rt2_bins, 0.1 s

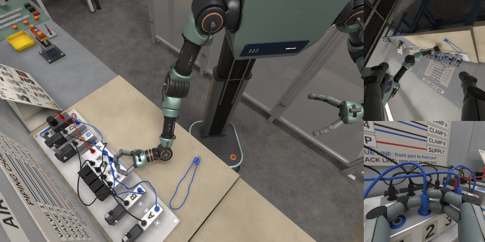R 335 -650 900, 17 -98 3, -98 -17 8, 6, tips 0 -12 128, 12 11 131, -12 12 132. L 300 190 1131, -23 -91 -34, 93 -10 -36, 126, tips 0 75 145, 12 -74 147, -12 -74 147. Base. Camera 653 -400 1780, -50 8 -86, 12 99 2

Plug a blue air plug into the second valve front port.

0 127 128 127 128 128 128 255 128 128 128 128 128 128 128 128 128 128 128 128 128 128 128 0 128 128 128 128 128 128 128 128 128 128 128 128
